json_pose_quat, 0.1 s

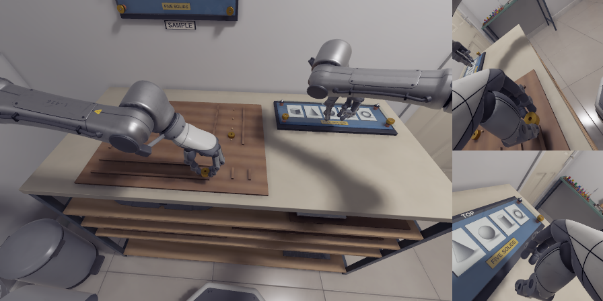R 710 -306 85, -1 0 -100, 26 -96 0, 35, tips 14 25 134, 26 76 135, 7 77 135, -11 43 71. L 445 101 70, 0 1 -100, -13 99 1, 17, tips 16 -33 134, 26 -66 136, 7 -66 135, -11 -44 64. Base. Camera 134 8 510, 66 7 -75, 11 -99 0
{"right": {"position": [0.710, -0.306, 0.085], "rotation": [0.000, 0.991, 0.134, -0.003], "gripper": 0.035, "thumb": [0.014, 0.025, 0.134], "index": [0.026, 0.076, 0.135], "middle": [0.007, 0.077, 0.135], "ring": [-0.011, 0.043, 0.071]}, "left": {"position": [0.445, 0.101, 0.070], "rotation": [0.002, 0.067, -0.998, -0.004], "gripper": 0.017, "thumb": [0.016, -0.033, 0.134], "index": [0.026, -0.066, 0.136], "middle": [0.007, -0.066, 0.135], "ring": [-0.011, -0.044, 0.064]}, "base": [0.000, 0.000, 0.000]}

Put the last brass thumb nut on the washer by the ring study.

{"right": {"position": [0.704, -0.277, 0.084], "rotation": [0.000, 0.977, 0.215, -0.004], "gripper": 0.034, "thumb": [0.014, 0.026, 0.134], "middle": [0.007, 0.076, 0.135]}, "left": {"position": [0.459, 0.125, 0.085], "rotation": [0.003, 0.140, -0.990, -0.004], "gripper": 0.003, "thumb": [0.017, -0.045, 0.131], "index": [0.024, -0.060, 0.134], "middle": [0.007, -0.060, 0.133], "ring": [-0.011, -0.045, 0.061]}}
